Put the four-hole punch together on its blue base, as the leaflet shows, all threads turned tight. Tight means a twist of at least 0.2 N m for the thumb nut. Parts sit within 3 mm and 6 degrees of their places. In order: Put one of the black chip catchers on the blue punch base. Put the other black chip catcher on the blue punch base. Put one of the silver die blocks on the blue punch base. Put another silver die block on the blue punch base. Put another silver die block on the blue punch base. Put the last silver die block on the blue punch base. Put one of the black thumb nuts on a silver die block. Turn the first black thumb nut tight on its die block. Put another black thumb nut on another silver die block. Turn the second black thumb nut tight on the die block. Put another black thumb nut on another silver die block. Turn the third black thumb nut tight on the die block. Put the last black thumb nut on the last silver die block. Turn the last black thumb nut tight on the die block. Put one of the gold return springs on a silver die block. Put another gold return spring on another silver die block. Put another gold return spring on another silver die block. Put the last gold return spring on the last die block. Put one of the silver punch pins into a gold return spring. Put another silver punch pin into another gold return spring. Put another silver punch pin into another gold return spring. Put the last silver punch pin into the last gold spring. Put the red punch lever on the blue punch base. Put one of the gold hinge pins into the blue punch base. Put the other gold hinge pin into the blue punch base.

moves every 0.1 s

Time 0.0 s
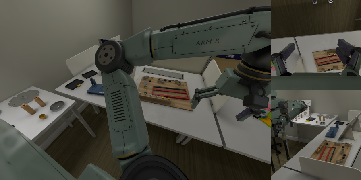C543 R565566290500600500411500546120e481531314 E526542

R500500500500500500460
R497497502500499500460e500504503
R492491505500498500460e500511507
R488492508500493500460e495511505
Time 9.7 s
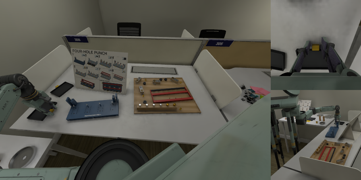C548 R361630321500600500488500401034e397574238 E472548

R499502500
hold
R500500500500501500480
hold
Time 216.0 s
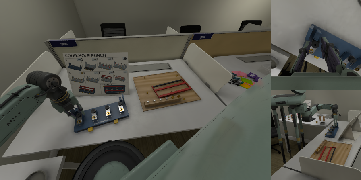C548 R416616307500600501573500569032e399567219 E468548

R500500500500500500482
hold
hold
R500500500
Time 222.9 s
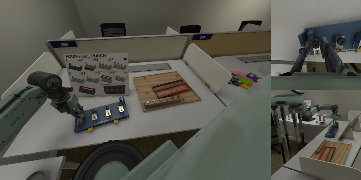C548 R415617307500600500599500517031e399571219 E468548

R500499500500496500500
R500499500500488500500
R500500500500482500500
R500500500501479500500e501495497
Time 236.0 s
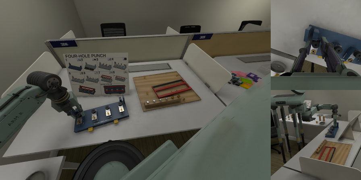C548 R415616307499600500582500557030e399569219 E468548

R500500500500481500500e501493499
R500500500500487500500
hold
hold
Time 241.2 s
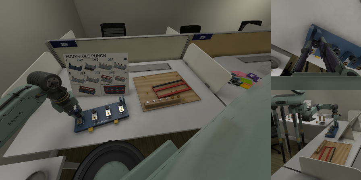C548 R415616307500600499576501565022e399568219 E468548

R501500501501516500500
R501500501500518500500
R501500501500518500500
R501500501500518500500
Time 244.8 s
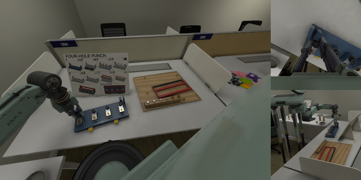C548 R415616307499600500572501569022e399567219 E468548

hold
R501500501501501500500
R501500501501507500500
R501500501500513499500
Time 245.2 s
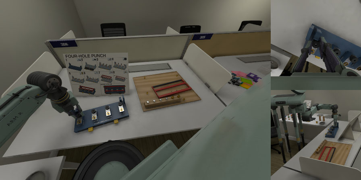C548 R415616307499600500576501565022e399567218 E468548

R501500501500516499500
R501500501500516500500
R501500501501518500500
R501500501500518500500e499503501
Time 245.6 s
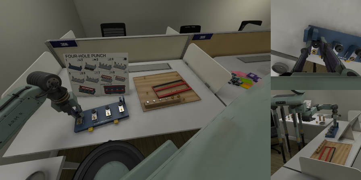C548 R415616307500600500588500547023e399569219 E468548

R501500501500518500500
R500500501500517500500
R500500501500512500500
hold
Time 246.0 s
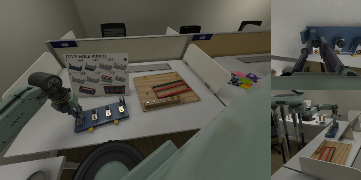C548 R415617306499600499595501530022e399571219 E468548

hold
R500500502501508500500
R500500502501514500500e500502498
R500500502501512500500
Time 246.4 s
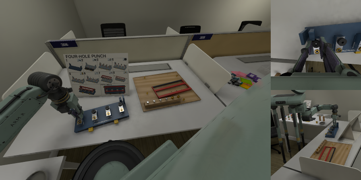C548 R415617306499600500598501519022e399571219 E468548

hold
hold
R500500502501501500510
R500500502501501500508
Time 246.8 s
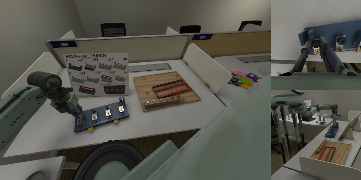C548 R415617307500600500599500517025e399571219 E468548

hold
hold
R500499500500499500500
R500500500500492500500
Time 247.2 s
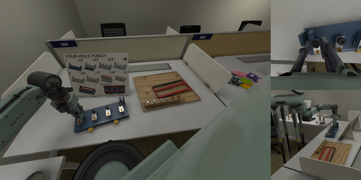C548 R415616307500600500598500518030e399571219 E468548

R500500500500484500500
R500500500500480500500e501493500
R500500500500479500500
R500500500500479500500
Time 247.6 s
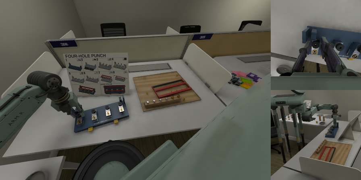C548 R415616307499600500589500545030e399569219 E468548

R500500500500480500500
R500500500500480500500
R500500500500481500500e501494499
R500500500500487500500
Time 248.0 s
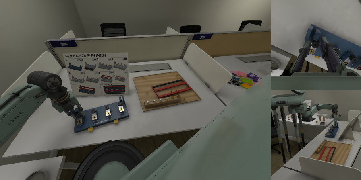C548 R415616307499600500574501567030e399567219 E468548

hold
hold
R500500500500500500483
hold
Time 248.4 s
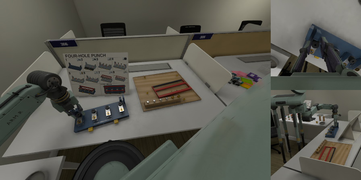C548 R415616307499600500572501569026e399566219 E468548

hold
hold
hold
hold
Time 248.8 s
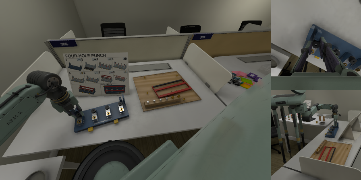C548 R415616307499600500572501569022e399566219 E468548

R501500501501502499500
R501500501501507499500
R501500501500513500500
R501500501500516500500
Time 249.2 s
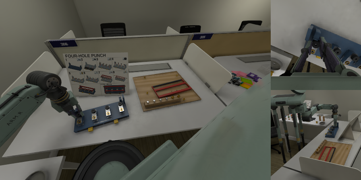C548 R415616307499600500579501561022e399567219 E468548

R501500501500517500500
R501500501501517500500e500501500
R501500501500518500500
R501500500500518500500
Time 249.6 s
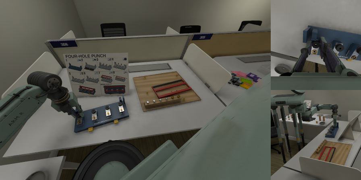C548 R415617307499600500591501542023e399569219 E468548

R501500500500517500500
R501500500500511500500
R500500501500505499500
hold
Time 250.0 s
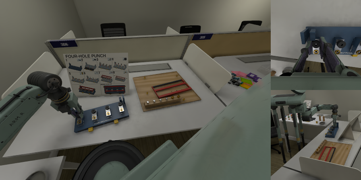C548 R415616307500600500595501530023e399570219 E468548

hold
R500500501501508500500
R501500501501514500500
R500500502501512500500
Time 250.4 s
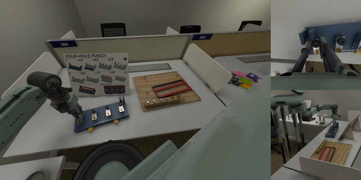C548 R415616306499600500598501519022e399571219 E468548

R500500502
hold
hold
R500500502500500500510
R500500502500500500508
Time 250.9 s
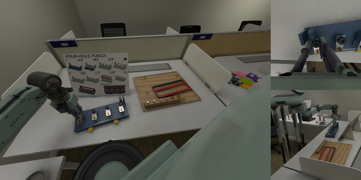C548 R415616306500600500599500517023e399571219 E468548

hold
hold
R500500500501496500500
R500500500501488500500e501496498
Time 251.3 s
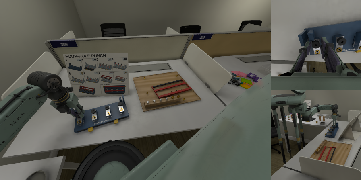C548 R415617307500600500598500518030e399571219 E468548

R500500500500482500500
R500499500500479500500
R500500500500479500500
R500500500500479500500e501493498
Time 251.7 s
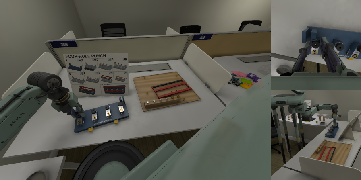C548 R415617307499600500590500544030e399570219 E468548

R500500500500479500500
R500500500500479500500
R500500500500484500500
R500500500500492500500
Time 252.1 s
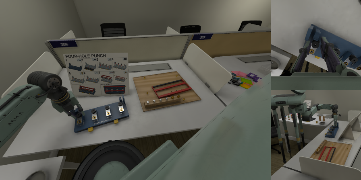C548 R415616307499600500574500567030e399568219 E468548

hold
hold
R500500500500500500484
hold
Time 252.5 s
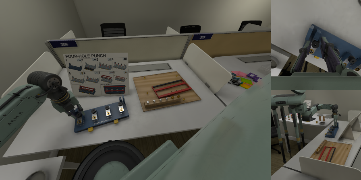C548 R416616307499600500573500569029e399568219 E468548

hold
hold
hold
hold
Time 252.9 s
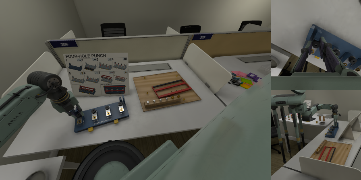C548 R415616307499600500572501569022e399568219 E468548

R501500501500504499500
R501500501500510499500
R501500501500514500500
R501500501501516500500e500502499
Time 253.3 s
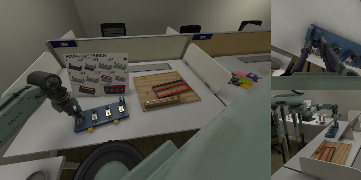C548 R415616307500600500579501561022e399569219 E468548

R501500501501517500500
R501500501500518500500
R501500501500519500500
R501500500500518500500
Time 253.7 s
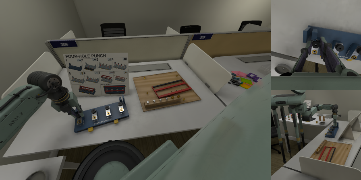C548 R415616307499600500591501542024e399570219 E468548

R501500500500514500500
R500500500500508500500
hold
hold
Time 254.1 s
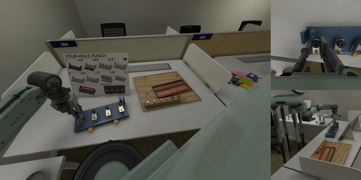C548 R415616307499600500595501530023e399571219 E468548

R500500501500508499500e500499500
R500500501500514499500
R500500502500511500500
R500500502
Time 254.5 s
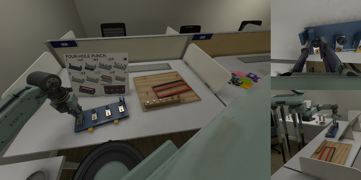C548 R415616306500600499598500518022e399571219 E468548

R500500502501502500500
hold
hold
R500500501501505500500
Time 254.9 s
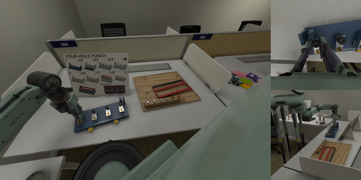C548 R415616306500600500599500517022e399571219 E468548

R500500501501509500500
R500500500501508500500
hold
R500500501500501500500
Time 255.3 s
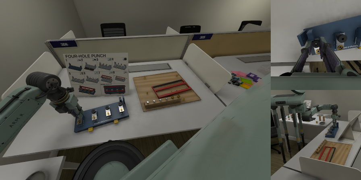C548 R415616306500600501600500508022e399572219 E468548

hold
R500500501500501500490
R500500500500504500500
R500500500500507500500
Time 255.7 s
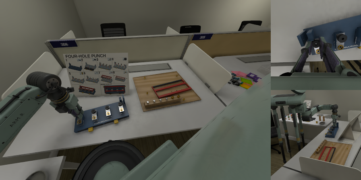C548 R415616306500600500600500506022e399572219 E468548

R500500500500506500500
hold
hold
hold
hold
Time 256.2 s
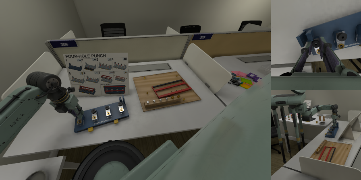C548 R415616306500600500600500502022e399573219 E468548

R500500500500501500510
R500500500500501500506
hold
hold
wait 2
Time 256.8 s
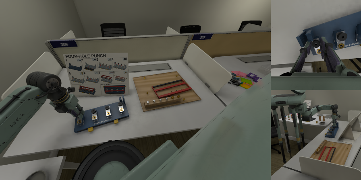C548 R415616306500600500600500501028e399573219 E468548

R501487501e500491501
R504474502500500500492e500483504
R515465508e499476514
R528465514e498475523
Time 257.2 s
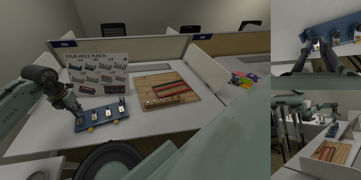C548 R418608308500600500600500501020e399567222 E468548

R539474519e498476532
R545484522e498480537
R548493524e499484542
R549499525e500487544
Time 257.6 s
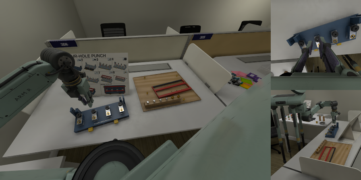C548 R435600316499600500600501501020e398558236 E468548

R550502525e503487547
R551503525e506488549
R550503524e509488548
R549503524e512489549
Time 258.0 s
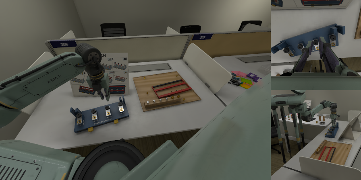C548 R456601326499600500600501501020e401552256 E468548

R548503524e515490549
R550503525e519490550
R549503524501499500500e522492549
R549503525e525492548
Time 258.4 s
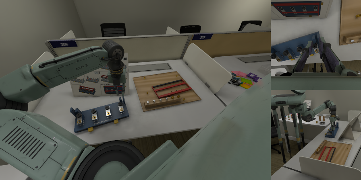C548 R477602336499600500600501501020e409548277 E468548

R549503525e529493547
R550504525e531495545
R550505525e534497543
R548508524e535499540
